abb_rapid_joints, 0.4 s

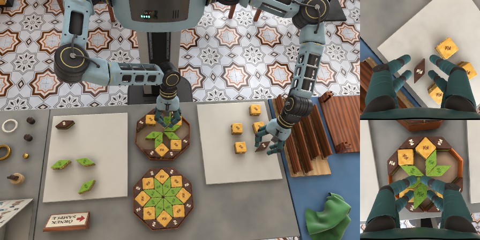R joints 85 11 -112 109 -125 78 23, 402 15 845, 39 -3 -92, -9 -100 0, 5, tips 19 -13 128, 19 8 127, -19 21 131, -19 -20 131. L joints 92 72 -120 87 -74 42 -123, 516 392 835, 30 -25 -92, -64 -77 0, 36, tips 19 26 131, 19 -26 131, -19 -26 131, -19 26 131. Torso joints 704. Base. Camera 823 -18 1808, -40 8 -91, 7 100 6
T_ROB_R: MoveAbsJ [85.1,11.0,-112.0,109.0,-125.2,77.8,22.8], vmax, fine, tool0;
T_ROB_R: g_MoveTo 4.7;
T_ROB_R: Set_thumb [18.6,-13.0,128.3];
T_ROB_R: Set_index [18.6,7.9,127.1];
T_ROB_R: Set_middle [-18.6,20.8,131.1];
T_ROB_R: Set_ring [-18.6,-19.8,130.9];
T_ROB_L: MoveAbsJ [91.7,71.5,-119.8,87.2,-73.9,41.6,-123.3], vmax, fine, tool0;
T_ROB_L: g_MoveTo 35.7;
T_ROB_L: Set_thumb [18.6,26.0,131.2];
T_ROB_L: Set_index [18.6,-25.9,131.2];
T_ROB_L: Set_middle [-18.6,-25.9,130.8];
T_ROB_L: Set_ring [-18.6,25.9,131.2];
Set_torso [704.2];
Set_base [0.0,0.0,0.0];

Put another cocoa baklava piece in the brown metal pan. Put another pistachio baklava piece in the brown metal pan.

T_ROB_R: MoveAbsJ [83.6,10.1,-112.7,107.3,-126.0,77.8,24.4], vmax, fine, tool0;
T_ROB_R: g_MoveTo 4.3;
T_ROB_R: Set_thumb [18.6,-13.2,128.9];
T_ROB_R: Set_index [18.6,7.3,127.1];
T_ROB_R: Set_middle [-18.6,7.5,127.0];
T_ROB_R: Set_ring [-18.6,-7.7,127.0];
T_ROB_L: MoveAbsJ [89.6,70.4,-119.8,85.5,-72.7,39.8,-124.7], vmax, fine, tool0;
T_ROB_L: g_MoveTo 37.6;
T_ROB_L: Set_thumb [18.6,27.0,131.2];
T_ROB_L: Set_index [18.6,-26.9,131.2];
T_ROB_L: Set_middle [-18.6,-26.9,130.8];
T_ROB_L: Set_ring [-18.6,26.5,130.9];
Set_base [0.1,-0.1,0.0];
